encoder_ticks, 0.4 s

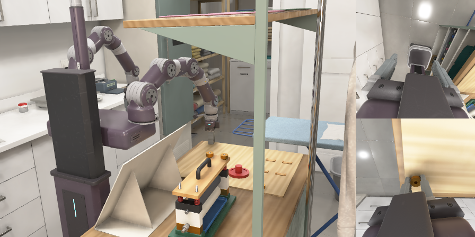R joints 12 58 25 62 0 35 65, 535 -285 23, 0 0 -100, -97 -23 0, 27. L joints -8 22 27 96 0 35 8, 444 135 178, 0 0 -100, 0 -100 0, 94. Torso joints 772. Base. Camera -1117 -1024 693, 83 47 -28, 48 -88 -5
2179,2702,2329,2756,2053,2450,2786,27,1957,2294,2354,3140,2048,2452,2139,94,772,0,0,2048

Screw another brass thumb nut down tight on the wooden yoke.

2179,2652,2329,2786,2053,2470,2786,1,1957,2293,2354,3141,2048,2452,2139,94,772,0,0,2048
